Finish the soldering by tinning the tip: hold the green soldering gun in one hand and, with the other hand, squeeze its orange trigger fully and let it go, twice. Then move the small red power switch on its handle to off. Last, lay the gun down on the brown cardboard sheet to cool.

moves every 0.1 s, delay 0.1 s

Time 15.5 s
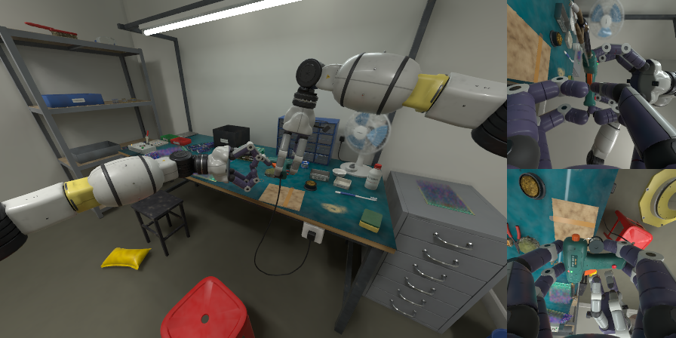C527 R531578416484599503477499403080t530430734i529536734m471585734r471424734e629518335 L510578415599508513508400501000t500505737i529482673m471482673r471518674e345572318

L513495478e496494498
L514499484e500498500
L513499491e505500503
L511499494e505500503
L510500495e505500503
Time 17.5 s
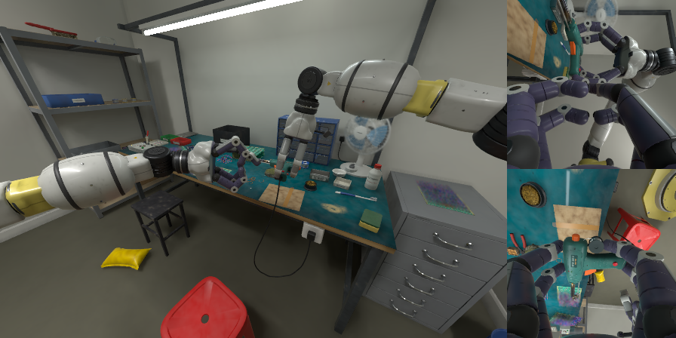C527 R536587422485599505463499407080t530430734i529536734m471585734r471424734e632521335 L493569401599508513508400501000t500500735i529482673m471482673r471518674e328566306

R518536518500516501500 L480497498
R515539515501514501500 L491499498
R513543514501512501500
R509543509501508500500
R505541505501505500500e506514502
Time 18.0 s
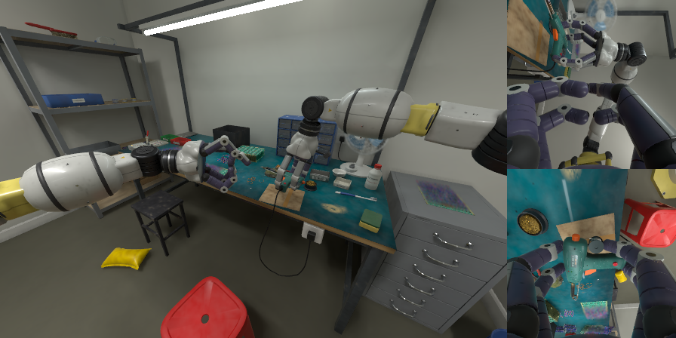C527 R543610429485599509441498419080t530430734i529536734m471585734r471424734e637531337 L488569400599508512508400501000t500500735i529482673m471482673r471518674e324566303

R501532501e505510501 L499500500
R501524500
R500515500 L500499500
R501510499
R500505500
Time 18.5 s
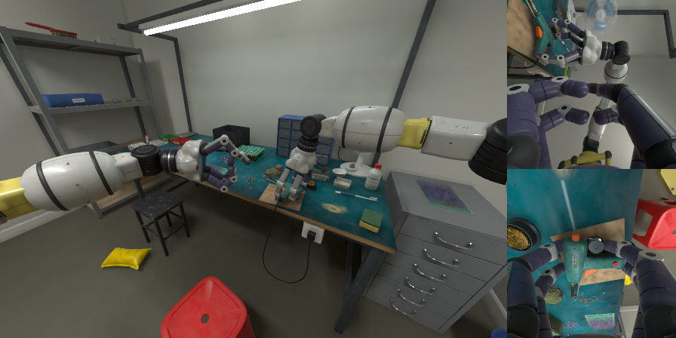C527 R544623430486598510439499420080t530430734i529536734m471585734r471424734e638535337 L488568400599508512508400501000t500500735i529482673m471482673r471518674e325566303

R500501500
hold
Ri501476493r501531497
hold
hold
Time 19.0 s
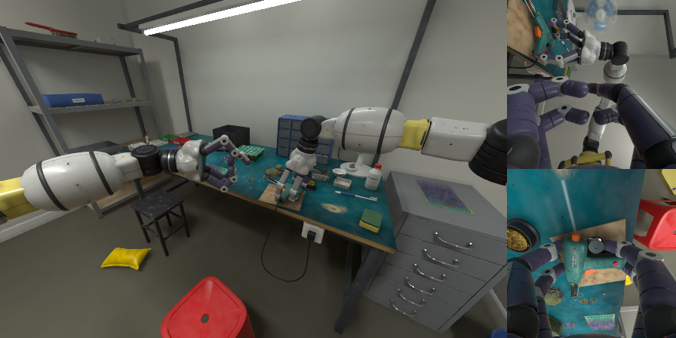C527 R544623430486598510440499420080t530430734i529536734m471585734r471424734e638535337 L488568400599508512508400501000t500500735i529482673m471482673r471518674e325566303

hold
Rt500485500i500507500m500507500r500489500
Rt500482498i500506499m500509499r500488499
Rt500482498m500512498r500488499
R500501500t500489499i500507500m500508499r500490499
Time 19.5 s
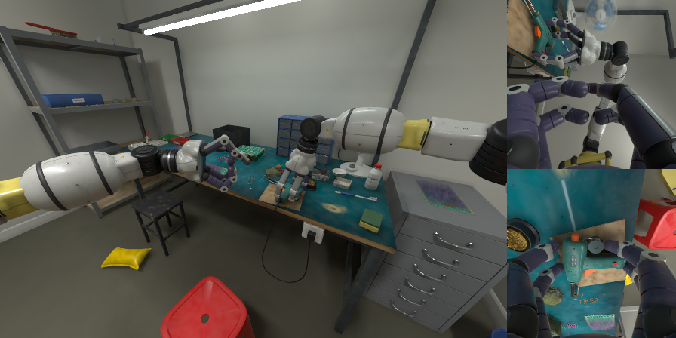C527 R544623430486598510440499420102t530413733i529541733m471593734r471414734e638535337 L488568400599508512508400501000t500500735i529482673m471482673r471518674e325566303

Rt500498501i500504501m500502500r500495500
Rt500502502i500502501m500498501r500497501
Rt500504502m500497501r500498501
Rt500503501
Rt500502500
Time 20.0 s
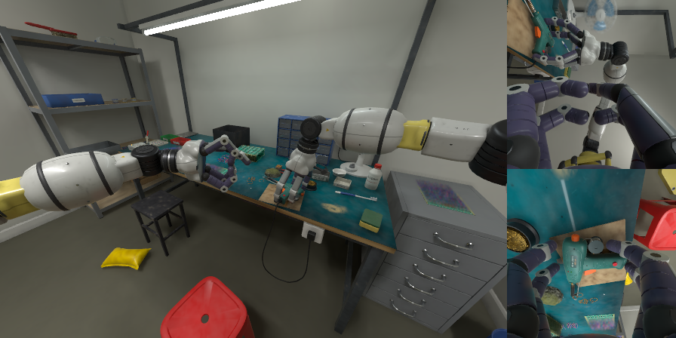C527 R544623430485598510440499420106t530413735i529545734m471594734r471407734e639535337 L488568400599508512508400501000t500500735i529482673m471482673r471518674e325566303

hold
Rt500501500
hold
hold
hold
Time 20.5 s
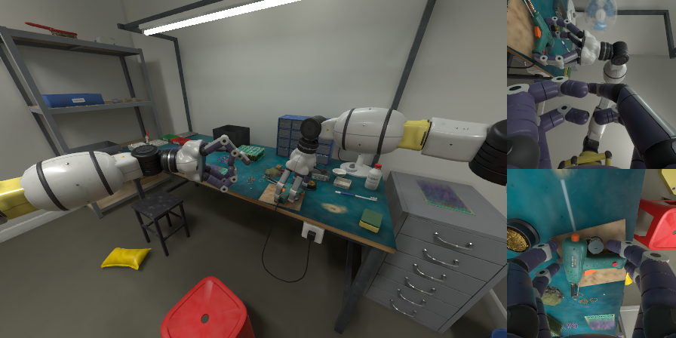C527 R544623430485598510440499420105t530414735i529545734m471594734r471407734e639535337 L488568400599508512508400501000t500500735i529482673m471482673r471518674e325566303

R499494499
R498488498
R499480498
R500475498
R501465496
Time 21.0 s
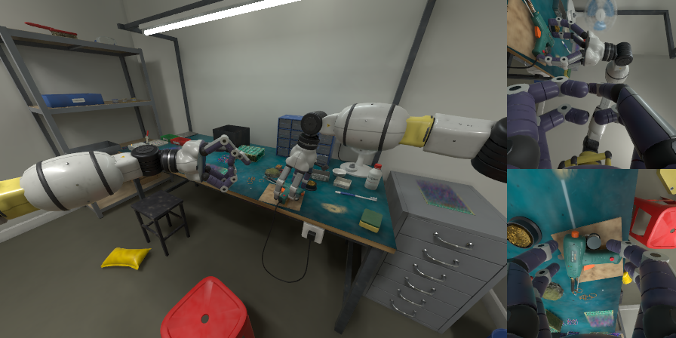C527 R544615429485598510440499420105t530414735i529545734m471594734r471407735e639532336 L488568400599508512508400501000t500500735i529482673m471482673r471518674e325566303

R501457492
R503456486e503479490
R504460483e505478488
R503468485
R502479490
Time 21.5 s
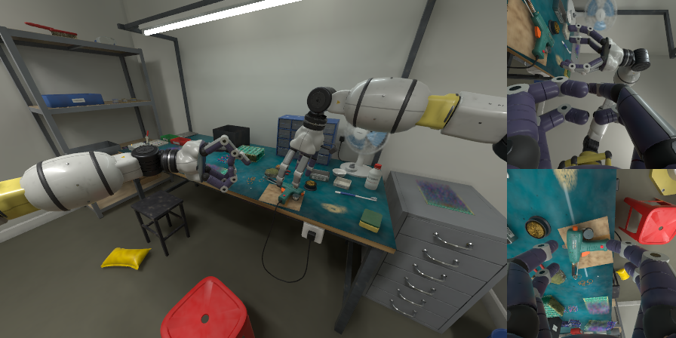C527 R545594422485598511439500420105t530414735i529545734m471594734r471407735e641522331 L488568400599508512508400501000t500500735i529482673m471482673r471518674e325566304

R501491495
hold
hold
hold
hold
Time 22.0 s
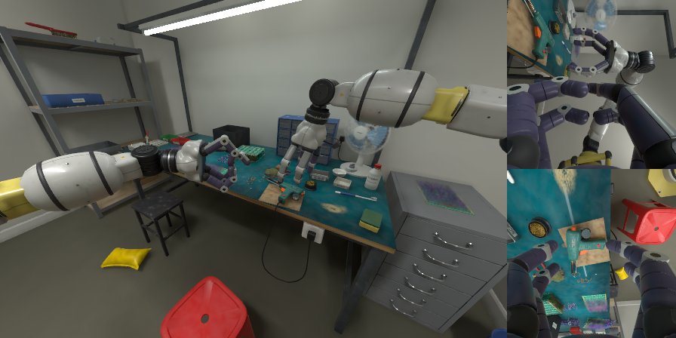C527 R545591421485598510440499420105t530414735i529545734m471594734r471407735e641521330 L488568400599508512508400501000t500500735i529482673m471482673r471518674e325566303

hold
hold
hold
hold
hold
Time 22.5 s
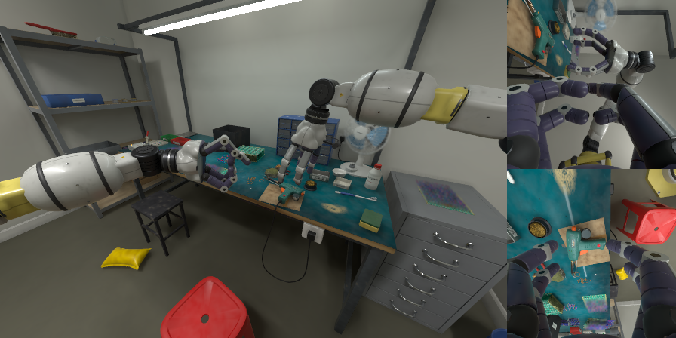C527 R545591421485598510440499420105t530414735i529545734m471594734r471407735e641521330 L488568400599508512508400501000t500500735i529482673m471482673r471518674e325566303

hold
hold
hold
hold
hold
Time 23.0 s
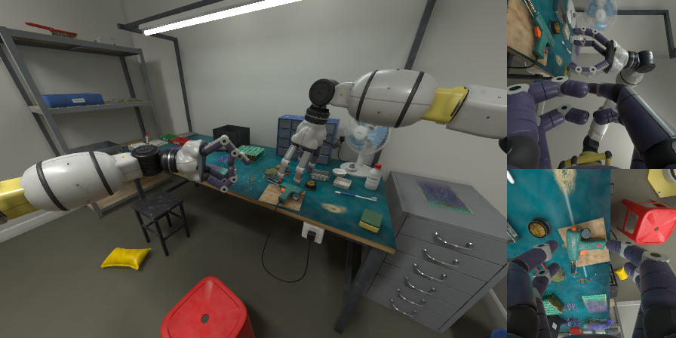C527 R545591421485598510440499420105t530414735i529545734m471594734r471407735e641521330 L488568400599508512508400501000t500500735i529482673m471482673r471518674e325566303

done
